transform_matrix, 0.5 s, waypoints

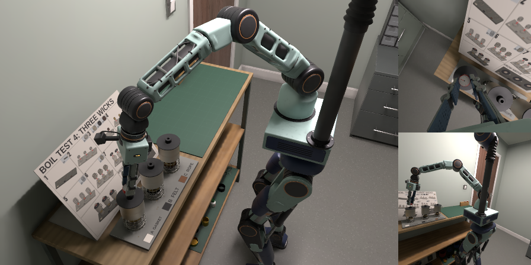R 404 544 204, 13 14 -98, 71 -70 -1, 30. Base. Camera -32 1083 1004, 28 -69 -67, -93 -38 0
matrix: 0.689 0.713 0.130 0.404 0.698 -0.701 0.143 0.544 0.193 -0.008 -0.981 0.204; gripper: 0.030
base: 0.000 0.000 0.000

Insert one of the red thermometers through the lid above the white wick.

matrix: 0.690 0.713 0.129 0.404 0.698 -0.702 0.143 0.544 0.192 -0.008 -0.981 0.185; gripper: 0.043
